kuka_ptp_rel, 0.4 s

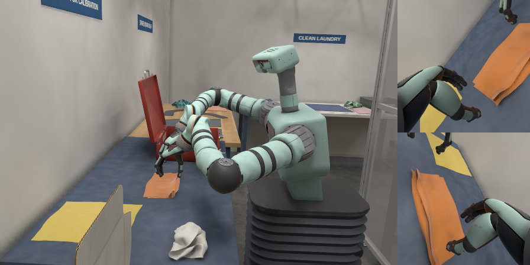R joints 101 60 -83 116 85 -64 72, 513 -64 84, -1 0 -100, 83 56 -1, 52, tips 13 7 105, 18 72 106, 3 72 105. L joints 70 61 -45 127 90 -110 102, 492 150 97, -1 0 -100, -99 12 1, 50, tips 13 -8 105, 18 -70 105, 3 -71 105. Torso joints 189. Base. Camera 346 1336 528, 4 -97 -23, -100 -5 4

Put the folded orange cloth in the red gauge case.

R: PTP_REL {A1 -2.45, A2 -3.84, A3 2.04, A4 -6.83, A5 6.82, A6 6.64, A7 -22.96}
R: GRIP(48.5)
R: SET_thumb({thumb_x 0.3, thumb_y 1.9, thumb_z 0.0})
R: SET_index({index_x 0.0, index_y -4.0, index_z 0.0})
R: SET_middle({middle_x 0.0, middle_y -2.6, middle_z 0.5})
L: GRIP(49.5)
